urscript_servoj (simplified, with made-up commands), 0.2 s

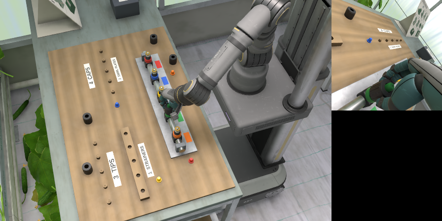R joints 99 -11 127 122 -33 60 115, 393 76 91, 0 -1 -100, 37 -93 1, 20, tips 7 22 104, 21 55 105, 6 55 105. Torso joints 511. Base. Camera 626 767 1135, -17 -54 -82, -95 30 0
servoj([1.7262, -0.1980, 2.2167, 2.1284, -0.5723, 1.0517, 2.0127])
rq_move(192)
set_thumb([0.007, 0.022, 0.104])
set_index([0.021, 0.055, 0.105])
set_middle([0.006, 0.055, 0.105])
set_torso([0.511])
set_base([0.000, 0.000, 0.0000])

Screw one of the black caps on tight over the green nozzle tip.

servoj([1.7277, -0.1647, 2.2285, 2.1524, -0.6198, 1.0218, 1.9912])
rq_move(238)
set_thumb([0.021, 0.046, 0.095])
set_index([0.018, 0.044, 0.101])
set_middle([0.005, 0.042, 0.099])
set_base([0.000, 0.000, 0.0002])
